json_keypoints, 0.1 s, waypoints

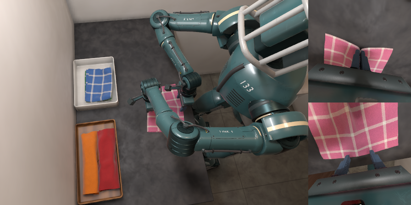R 252 -65 38, 5 0 -100, 1 -100 0, 59. L 401 -62 38, -5 0 -100, 0 -100 0, 4. Camera 511 372 1063, -12 -40 -91, -99 15 6
{"right": {"points": [246.1, -64.7, 157.8, 251.8, -25.3, 37.8, 252.8, -104.3, 38.0]}, "left": {"points": [406.4, -61.4, 157.7, 400.7, -73.7, 37.8, 400.8, -49.9, 37.8]}}

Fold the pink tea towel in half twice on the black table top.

{"right": {"points": [246.1, -64.7, 157.5, 251.8, -25.3, 37.6, 252.8, -104.3, 37.8]}, "left": {"points": [406.1, -60.4, 166.7, 400.7, -71.8, 46.9, 400.8, -51.8, 46.7]}}
